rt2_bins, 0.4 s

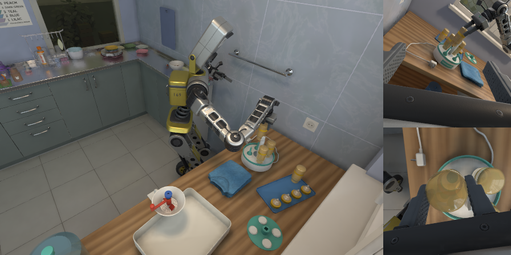R 458 -169 247, 20 28 -94, 81 -59 0, 49. L 251 307 305, 62 -78 -7, -70 -60 40, 110. Base. Camera 74 -1165 988, -4 78 -62, 100 7 3

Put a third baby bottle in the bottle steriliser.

0 128 128 124 128 128 128 165 128 128 128 128 128 128 0 128 128 128
